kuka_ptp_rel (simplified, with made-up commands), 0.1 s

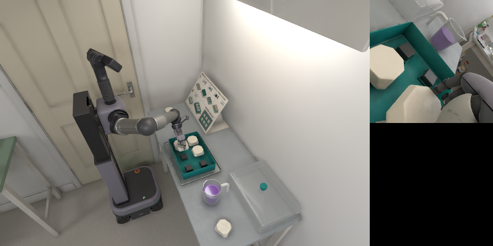R joints 144 52 27 123 87 92 -33, 402 -287 100, 1 1 -100, -4 -100 -1, 42, tips 13 2 105, 13 75 106, 6 38 52, -9 36 47. Torso joints 750. Base. Camera 132 -1125 1099, 24 69 -68, 93 -36 -3

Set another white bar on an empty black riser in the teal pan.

PTP_REL {A1 -0.75, A2 0.78, A3 -1.25, A4 -0.30, A5 -1.78, A6 -1.09, A7 -0.01}
GRIP(27.0)
